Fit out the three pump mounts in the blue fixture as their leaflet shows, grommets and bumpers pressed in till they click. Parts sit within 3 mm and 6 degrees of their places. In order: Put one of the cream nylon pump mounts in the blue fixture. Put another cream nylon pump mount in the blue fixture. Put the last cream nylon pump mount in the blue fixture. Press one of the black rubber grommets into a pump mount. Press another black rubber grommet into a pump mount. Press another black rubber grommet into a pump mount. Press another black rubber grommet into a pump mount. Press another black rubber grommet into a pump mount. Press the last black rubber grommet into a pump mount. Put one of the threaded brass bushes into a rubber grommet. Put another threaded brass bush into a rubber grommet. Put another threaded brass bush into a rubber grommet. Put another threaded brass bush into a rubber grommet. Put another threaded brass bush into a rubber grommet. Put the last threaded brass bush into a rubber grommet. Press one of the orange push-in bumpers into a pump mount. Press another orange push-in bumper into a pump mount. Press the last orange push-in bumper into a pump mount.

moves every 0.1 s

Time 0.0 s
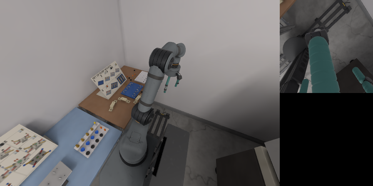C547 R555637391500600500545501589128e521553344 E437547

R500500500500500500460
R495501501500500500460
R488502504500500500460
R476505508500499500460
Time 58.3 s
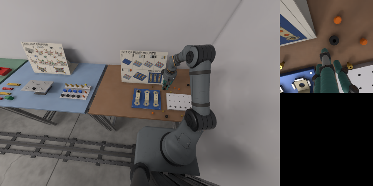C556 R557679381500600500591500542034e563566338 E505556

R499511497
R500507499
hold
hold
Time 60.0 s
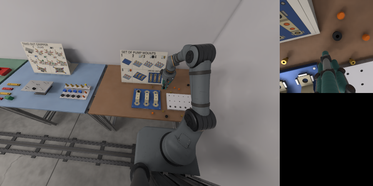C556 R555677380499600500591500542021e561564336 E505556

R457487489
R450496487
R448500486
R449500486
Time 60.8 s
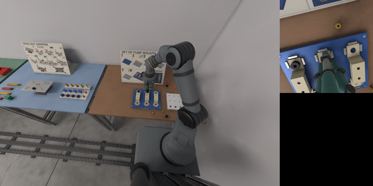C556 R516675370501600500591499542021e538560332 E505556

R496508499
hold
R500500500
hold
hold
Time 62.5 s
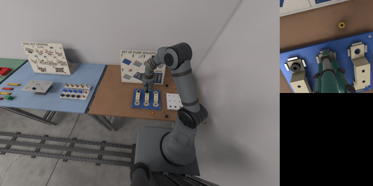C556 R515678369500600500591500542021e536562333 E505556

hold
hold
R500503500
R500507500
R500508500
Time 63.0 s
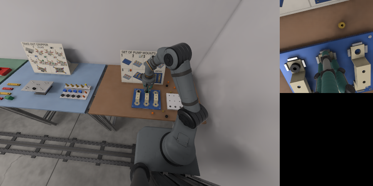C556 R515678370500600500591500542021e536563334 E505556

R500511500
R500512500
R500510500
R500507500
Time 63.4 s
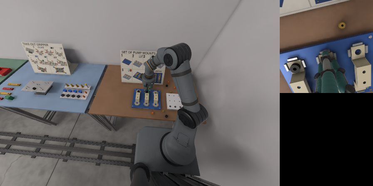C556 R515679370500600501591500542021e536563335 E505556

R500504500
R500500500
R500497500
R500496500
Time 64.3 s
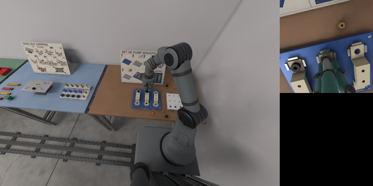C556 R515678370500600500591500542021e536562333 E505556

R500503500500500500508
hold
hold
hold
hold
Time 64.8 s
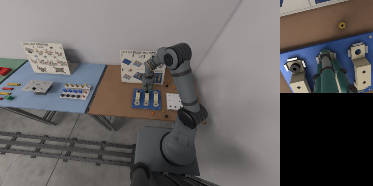C556 R515679370500600500591500542029e536563334 E505556

R500493500
R503486501500500500505
R517487507
R532492514
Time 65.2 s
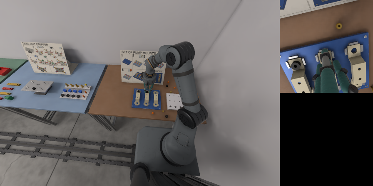C556 R518674371500600500591500542034e539560333 E505556

R542497519
R546501520
R547503519
R548502520
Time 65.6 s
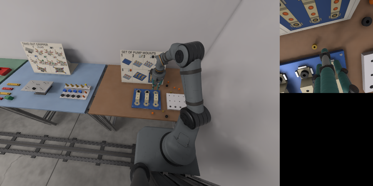C556 R537674379500600500591501542034e550562336 E505556

R548502520
R547502520
R545503519
R541503518
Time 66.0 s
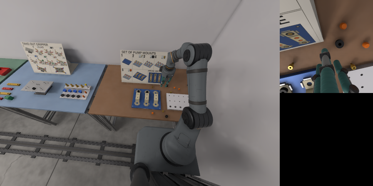C556 R557675387499600499591501542034e561566340 E505556

R529505513
R516507507
R506505503
hold
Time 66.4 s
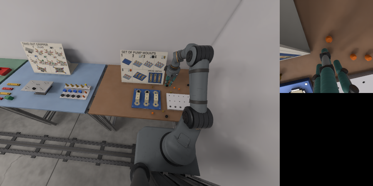C556 R565677391499600499591501542034e566569343 E505556

hold
hold
R500504500
R500509500
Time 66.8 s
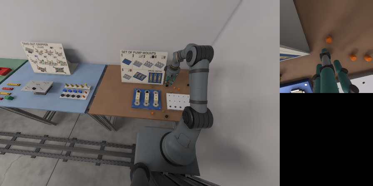C556 R565677391500600500591500542034e566569343 E505556

R500512500
R500511500e502508502
R500507500
hold
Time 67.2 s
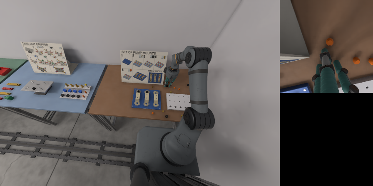C556 R565682391500600500591500542034e566572344 E505556

hold
hold
R500500500500500500487
hold
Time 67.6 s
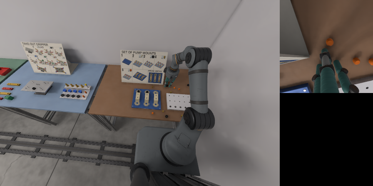C556 R565682391500600500591500542034e567572344 E505556

hold
hold
hold
hold
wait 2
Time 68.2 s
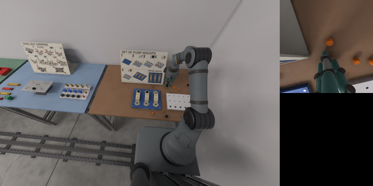C556 R565682391500600500591500542022e567572344 E505556

R500494500
R498487498
R490480492
R480479484
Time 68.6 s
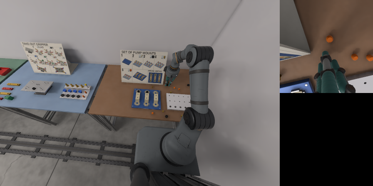C556 R564677389500600500591500542021e566568341 E505556

R469486477
R463495472
R461499471
R461500471
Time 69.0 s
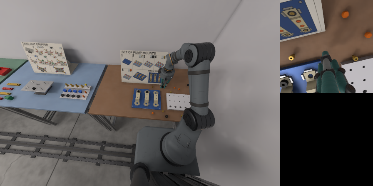C556 R549674379500600501591500542021e558561334 E505556

R463500471
R467501474
R478505483
R490510492
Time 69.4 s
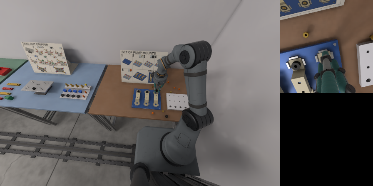C556 R536674368501600501591499542021e550558330 E505556

R497508498
hold
hold
hold
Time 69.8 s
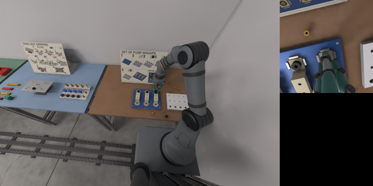C556 R535676368500600500591500542021e549559330 E505556

hold
R501502501
R501504500
R500505500
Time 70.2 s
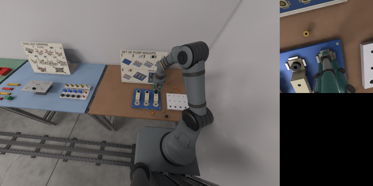C556 R535677368500600500591500542021e549559331 E505556

R500504500
R500502500
hold
R500500500500500500490
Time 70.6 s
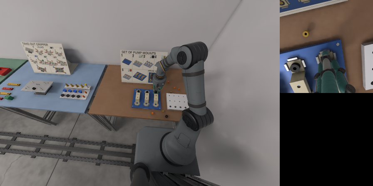C556 R535678368500600500591500542022e549560331 E505556

R500500500500500500490
R500501500500500500490
hold
hold
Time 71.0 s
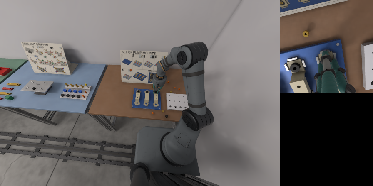C556 R535678368500600500591500542021e549560331 E505556

hold
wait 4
R500504500
R500507500
R500510500
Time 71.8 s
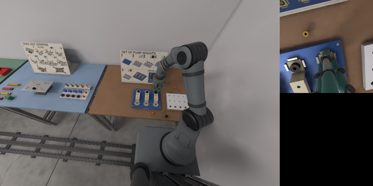C556 R535678368500600500591500542021e549560332 E505556

R500513500
hold
hold
R500509501
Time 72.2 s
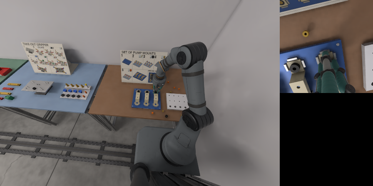C556 R535679369500600501591500542021e549560333 E505556

R500505501
R500501501
R500498500
hold
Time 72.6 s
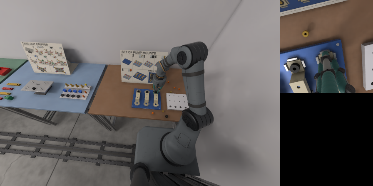C556 R535678367500600500591500542021e549560331 E505556

R500498500
hold
hold
R500501500
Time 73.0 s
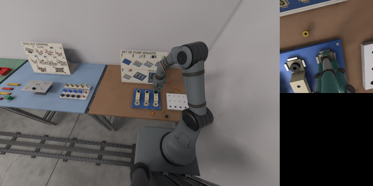C556 R535678368500600500591500542021e549560331 E505556

R500502500500500500510
R500502501500500500508
hold
hold
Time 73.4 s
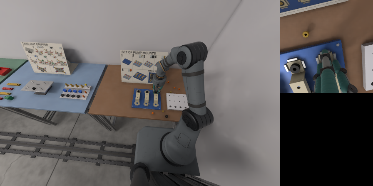C556 R535679368500600500591500542029e549560332 E505556

hold
hold
R500493499
R500484499
R500470499
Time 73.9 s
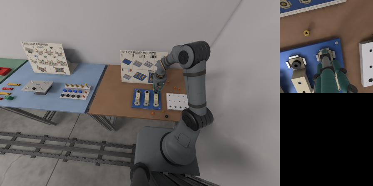C556 R535674368500600500591500542029e550558330 E505556

R501462496500498500505
R505468483500491500500
R509482470500484499500
R512497461500479499500
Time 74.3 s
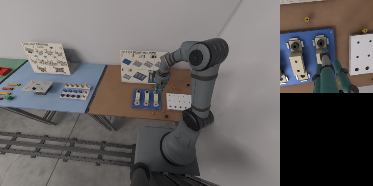C556 R537663361500600501585499553034e554551318 E505556

R513508458499477500500
R513512457499477500500
R514512457499477500500
R513512457499477500500
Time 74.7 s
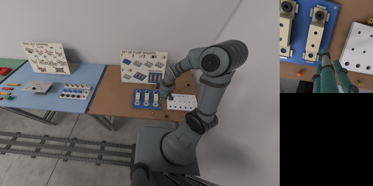C556 R543667343500600501562499578034e559547308 E505556

R513512457499477500500e512500478
R513512458499477500500e514504476
R514512457499477500500e511503474
R513511458499478500500e508502477
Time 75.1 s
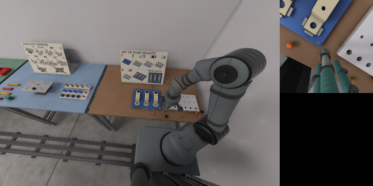C556 R549673322500600501527499596034e563547298 E505556

R511511463499480500500e506501479
R507511474499486500500e501504489
R504510485499492500500e498505497
R502506494e499504499
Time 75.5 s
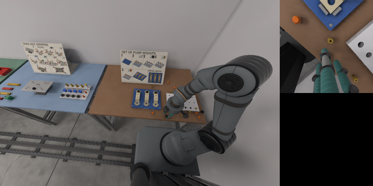C556 R552677313501600501510499600034e564549292 E505556

hold
R500500500
hold
hold
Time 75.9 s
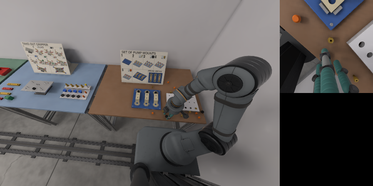C556 R552677312500600500509500600034e564549291 E505556

hold
R499505500
R499511501
R499513501e494511507
